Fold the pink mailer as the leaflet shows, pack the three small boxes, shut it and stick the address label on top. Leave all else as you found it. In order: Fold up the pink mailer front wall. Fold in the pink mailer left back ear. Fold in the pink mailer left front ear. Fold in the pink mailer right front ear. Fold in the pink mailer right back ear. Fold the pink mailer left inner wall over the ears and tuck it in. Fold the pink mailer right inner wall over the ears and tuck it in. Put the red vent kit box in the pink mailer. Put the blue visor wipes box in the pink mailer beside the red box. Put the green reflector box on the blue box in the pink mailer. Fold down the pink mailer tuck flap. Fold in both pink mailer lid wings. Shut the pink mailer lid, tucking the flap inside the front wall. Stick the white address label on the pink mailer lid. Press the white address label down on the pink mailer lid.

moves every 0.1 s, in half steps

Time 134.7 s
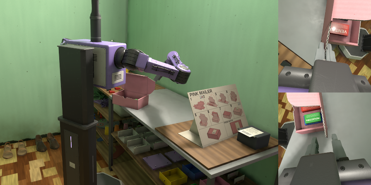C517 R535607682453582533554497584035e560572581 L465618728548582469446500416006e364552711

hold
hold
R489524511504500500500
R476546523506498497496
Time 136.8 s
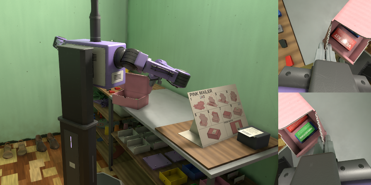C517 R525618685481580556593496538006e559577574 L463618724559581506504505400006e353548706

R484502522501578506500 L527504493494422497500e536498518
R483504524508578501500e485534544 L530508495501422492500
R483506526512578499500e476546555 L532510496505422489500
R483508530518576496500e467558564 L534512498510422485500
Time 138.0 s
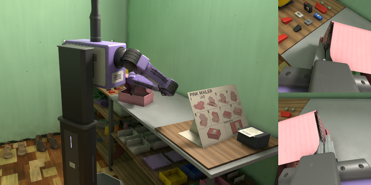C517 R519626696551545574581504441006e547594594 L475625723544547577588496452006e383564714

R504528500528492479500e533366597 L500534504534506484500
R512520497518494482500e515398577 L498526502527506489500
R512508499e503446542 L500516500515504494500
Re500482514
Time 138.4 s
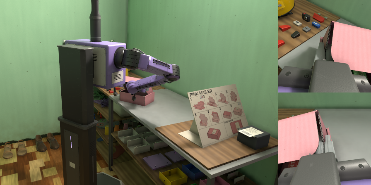C517 R520630696552529580584503445006e552576607 L475629723549529582586497449006e385570713

hold
R500500500500500500500
hold
hold
R500500500500500500514
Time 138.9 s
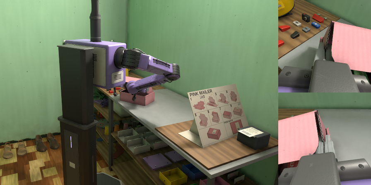C517 R520630696552529580583503445006e552575608 L475629723549529582586497449006e385570713

hold
R500500500
hold
R498500498 L498502502
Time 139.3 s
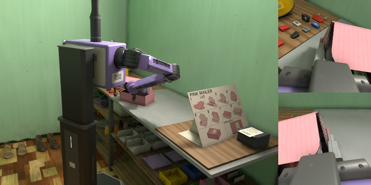C517 R520630696552529580583503445020e552575607 L476629723549529582586498449006e386570713

R490492481500498500500
R481482458498494500500
R496470444484486498500
R520464443463480494505
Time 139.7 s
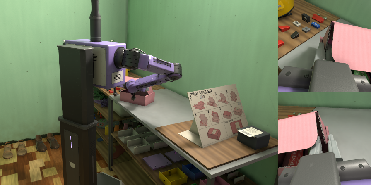C517 R519626689548533581586499449020e554573604 L475629723550529582586498449006e385570713

R547456454440472489500
R557452467424464485510
R549444486418456483500
R531440504416448484511
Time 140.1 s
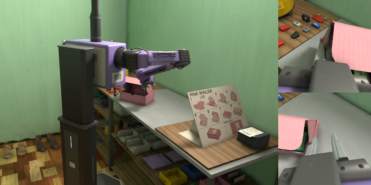C517 R528618683536563569593474476045e561551592 L475629723549529582586498449006e385570713

R510438519418442483500e484386504
R497436529420438485511e473402529
R480444537424432489500e464422555
R461454545429428494508e455446582
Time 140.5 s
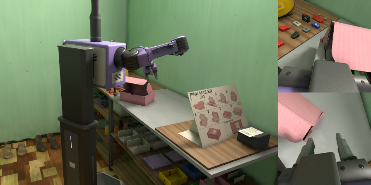C517 R527608688521588543590466527064e558533595 L475629723549529582586498449006e386570713

R438472556434426500500e448476605
R421488562436424505505e439504620
R412504561443430511500e432524623
R414514554449440514504e425534615
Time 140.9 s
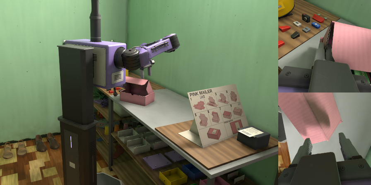C517 R514606698505599512568487572073e547531615 L475629723549529582586498449006e385570713

R421526547458454517500e425546601
R430536540464468518500
R438544537470480520500
R442544535472486517500
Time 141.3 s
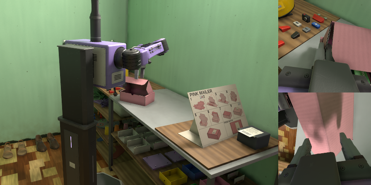C517 R502612706494599490552512584073e534540632 L475629723549529582586498449006e385570713

R459532525479492512500
R477518513491496507503
R495506505498498502500
hold
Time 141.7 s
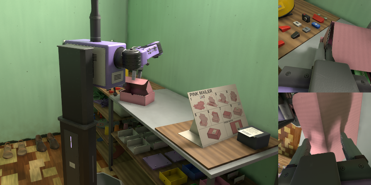C517 R497616708490598482549520585076e526545639 L475629723549529582586498449006e385570713

hold
hold
hold
hold
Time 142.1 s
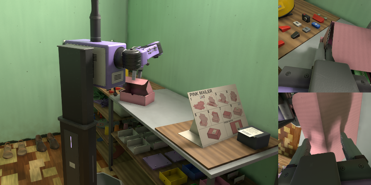C517 R497616708490598483549520585076e526545639 L475629723549529582586498449006e385570713

hold
R500502498502502500500
R498506496504502498500 L500502500498500500514
R497508494
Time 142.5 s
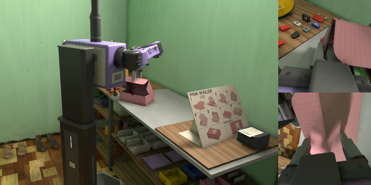C517 R497616708491598484549519585076e526545638 L475630723549529582586498449021e385570713

R497508494504502498495 L498500496
L489490477500498500500
R500506496500500500493 L477482454500496500500
R500502498 L462476450497498508500
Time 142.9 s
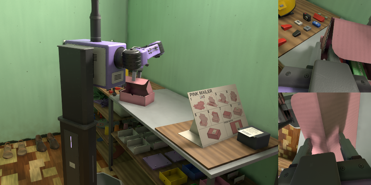C517 R497617707491599485550517585068e528544637 L473628718548530583587498450020e385571713

R500504498502500498500 L450474466494504519500
R500510498511500493500 L437470499490512535500
R500516498522500485500e528486479 L429468528484520550500
R498520498532500482500e533484476 L427462545479524559500
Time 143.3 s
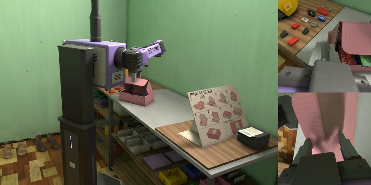C517 R497619707497600494551507586067e529543636 L462623719546546576581514443020e374562713

R498524496536500480497 L431454546475528561500
R498526496536500480500 L439446543471530560500e390414456
R497528494534500480493 L446440540468530556500
R498528496534500480500 L450436538468532554500
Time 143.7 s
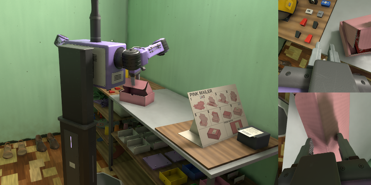C517 R497623706509598516550482585061e534540632 L450614726536572559561529427020e355545707

R500530498534500480497 L454438536470530550500
R502530500534500480500 L469454524478522535500
R502532500534500480496e493494505 L485476512488512518540
R500532498534500480500e493502507
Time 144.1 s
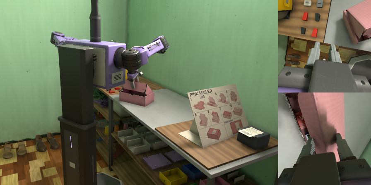C517 R496628706521591536546458578054e533536632 L445607730528585546546530416041e349540703

R497536494534500480495e489510511
R495538491530500482500e482512516
R495536489524500485500
R492526487504500498500
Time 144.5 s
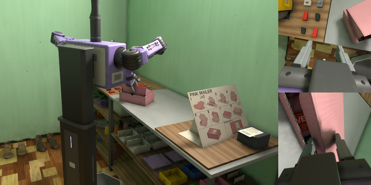C517 R495634704530580551541441569050e531538634 L445607730527585545546530416060e349539703

R492516485481500510500
R492508483466500520500
R492506481460500523509
R490510483460500523500e513516494
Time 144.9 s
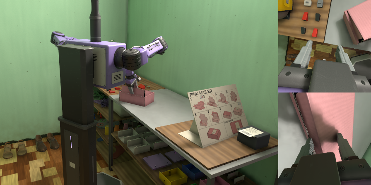C517 R494635701521591535546459578059e532538633 L445607730527585546546530416060e349539703

R490516485462500522507
R490524487468500520500
R495530491474500515503
R497536494483500510500
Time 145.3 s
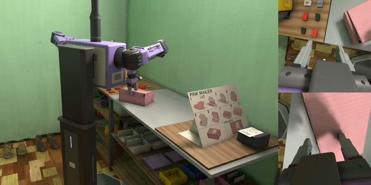C517 R492639699510598518550480584070e533543633 L445607730527585546546530416060e349539703

R500536496491500505500
R500526498
R500524498
R500522498494500503500
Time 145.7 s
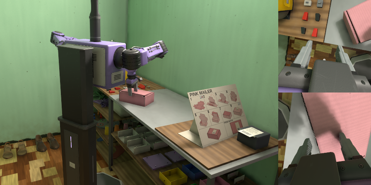C517 R492640699510598518550480584070e533544634 L445606730527585546546530416060e349539703

hold
R500522498
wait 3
L503502508
L505504509
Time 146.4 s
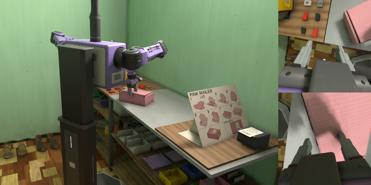C517 R492640699510598518550480584070e533544634 L445606730527585546546530416060e349539703

hold
hold
hold
R500492498e507504495
R502460498
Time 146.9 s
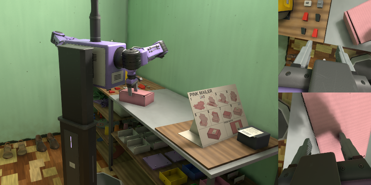C517 R492640699510598517550480584070e533544634 L446607730527585546546530416060e350539703

R516426496
R531404490
R548398482e539446453
R562398479e546452442
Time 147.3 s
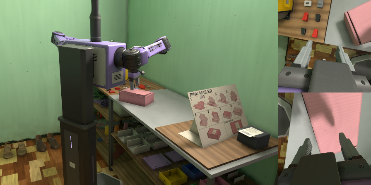C517 R497626698508599515550483585070e537536628 L446607731527585546546530416060e350539703

R582398476e550454430
R599400472e553458419
R611400469500500498500e552464411
R619404464e548472410
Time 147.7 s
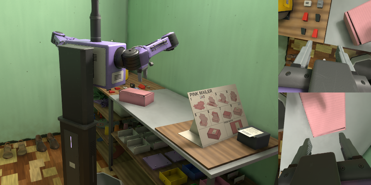C517 R512608693508599515550483585070e547528615 L446607731527585545546530416060e350539703

R624410461e544480408
R630416461e538486411
R634426458e534496413
R640434456500502498500e531502416
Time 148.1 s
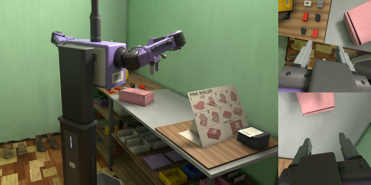C517 R534593686508598515550483585070e554526598 L446607731527585545546530416060e349539703

R641442451e525506421
R643446447500502498497e522512427
R642454443500502496500e516514434
R642458441e513516440
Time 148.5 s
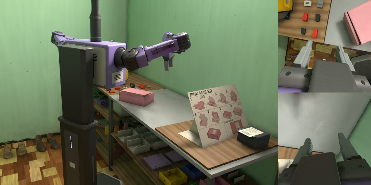C517 R559583677509598516550482584067e558528585 L446607731527585545546530416060e350539703

R642464437500502496500e512518444
R643470433500504496500e510520450
R641476429
R640482425502504496500
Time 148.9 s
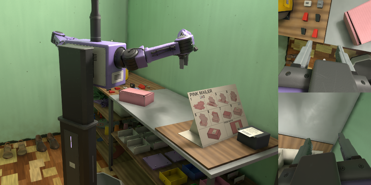C517 R584577665510598516551481584067e560531575 L446607731527585546546530416060e350539703

R636484420502504496500
R633488416502504496497
R631494410501504494500
R628500407501504494500e503524473
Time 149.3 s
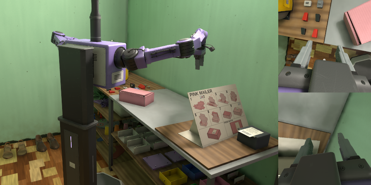C517 R608575651512598517553479582064e560534569 L446607731527585545546530416060e350539703

R623506401503506494500
R617512396503506494500
R610516389503508492500
R605520381503508490497
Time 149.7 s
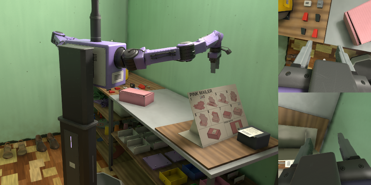C517 R629577633516597518555476580064e561538564 L446607731527585545546530416060e350539703

R597526378505510489500
R590530373507510489500
R579536368507510487500
R569540365509512487500
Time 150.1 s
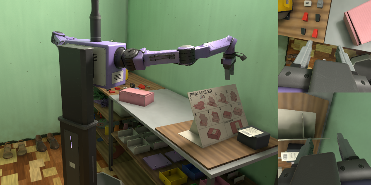C517 R645582610523595521557469576061e560542557 L446607731527585545546530416060e350539703

R556544361508514485500
R544548360510514485497
R530552358512516482500
R520556359514516482500
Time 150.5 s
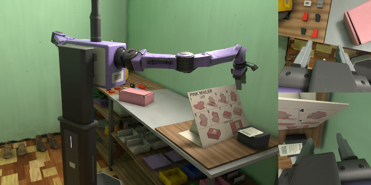C517 R653590585533591524560460569058e556550544 L446607731527585545546530416060e350539703

R506560358516518480500e445568406
R492564362518520480500
R476566364520520480500
R465568371522520479500
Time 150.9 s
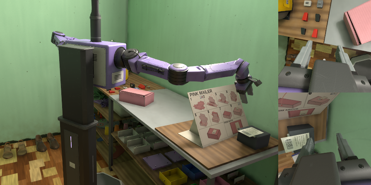C517 R653601561547583529562446557058e545562528 L446607731527585545546530416060e350539703

R452570381524520479500
R445572392524520479500e393584442
R439568408522516479500e392582458
R439564425520514482500e404578475
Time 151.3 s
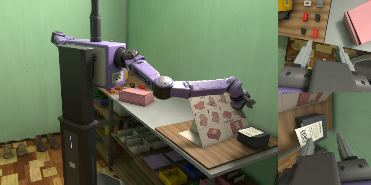C517 R643613541561572533559431541058e526576517 L446607731527585546546530416060e350539703

R444554448516510486500
R452546465513508490500
R457538477511506493500e445526490
R461536480509506495500e454512489
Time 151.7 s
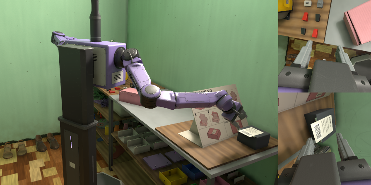C517 R634622533568564536556423531058e513586515 L446607731527585546546530416060e350539703

R474524485e467500490
hold
R498502498
hold
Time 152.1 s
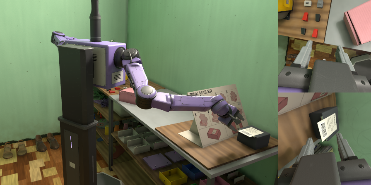C517 R631625531570562536555421528058e509586513 L446607731527585546546530416060e350539703

hold
R504472532499502506500e512454482
R508444566497504512500e527422475
R511422595496504519500
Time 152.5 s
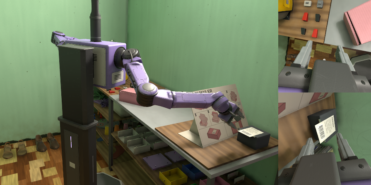C517 R632621536568564535558423528058e511579511 L446607731527585546546530416060e350539703

R510418608497506523500
R509414616497506527500
R508412620495508529500
R504412622496510533500e582438533
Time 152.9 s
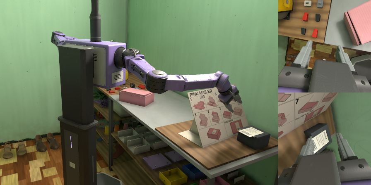C517 R633606555559575531570434527058e522564511 L446607731527585546546530416060e350539703

R498414625494512535496
R491418628494514537500
R483422631492516537493
R473428632492520537500
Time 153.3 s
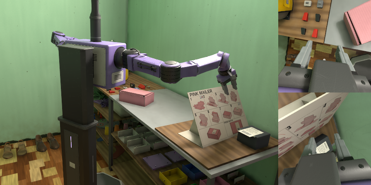C517 R632591578543587524584452523047e538555520 L446607731527585546546530416060e350539703

R465434633492522535493
R455444634494522533500
R443454637494524531492
R433468637495524527500
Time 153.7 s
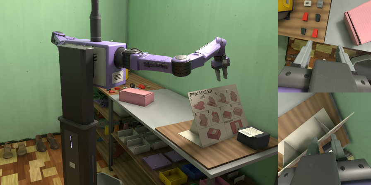C517 R625581602527595516595471513032e552551537 L446607731527585546546530416060e350539703

R423480634497526523493
R414492629498526516500
R408502625502526514494
R403514620503526510500
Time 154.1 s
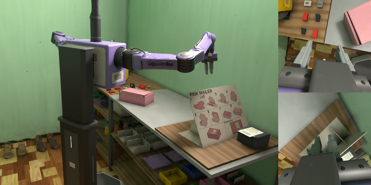C517 R611579625517598511598483498019e559549551 L446607731527585546546530416060e350539703

R399524616505526507493
R394534611505524505500e514502553
R392540607507522505496e512506555 L502502498498496500500
R389548601507522505500e510506555 L513516490490484497500
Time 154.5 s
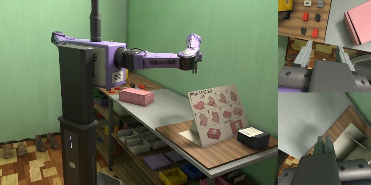C517 R593584646515598511598487483006e562549561 L446607731527585545546530417060e350539703

R388554596508522503493e508504555 L526532481479468496484
R385562588508520503500e507506558 L535544474473458493500
R385568584508518503500e505514562 L539548469469454494483
R384572578507518505500e504516566 L539548469469454494500e567496526
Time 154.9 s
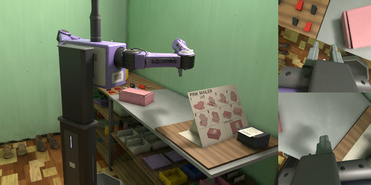C517 R573594662516598513595489470000e563550571 L451614727520590538565517426029e361536708

R382574572507518505500e500520568 L537546470471454493484e569504524
R383578566507516505500e496520571 L535548470473460495500
R382582560509516505500e492524571 L535550472475466497487
R387586551507514505500e490530568 L533552476480476498500
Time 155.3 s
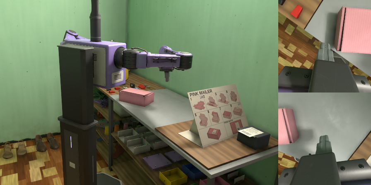C517 R552608674514598515591493459000e563553584 L457622722514595527582504443000e372537712

R392586543507512505500e487536562 L530552480484484500500
R403582533505510505500 L528554483488492501500
R414576526505510505500 L524552485490496503500
R431564516503508506500 L517536488
